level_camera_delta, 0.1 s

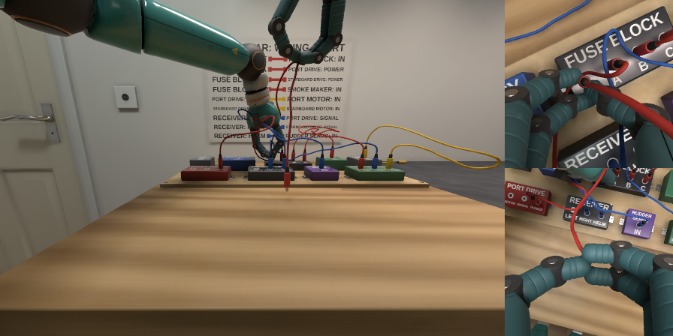R 77 -111 317, -14 90 41, 96 2 28, 0, tips 0 -7 129, 12 3 130, -12 3 131. L 55 66 491, 26 91 33, 87 -7 -49, 0, tips 0 4 144, 12 -14 146, -12 1 144. Base. Head 0 13. Camera 125, 0 22 98, 100 0 0

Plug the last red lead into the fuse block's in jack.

R500500501t500504497i500498498m500496498 L499507501499500501500t500478486i500520492m500515491 B500500500
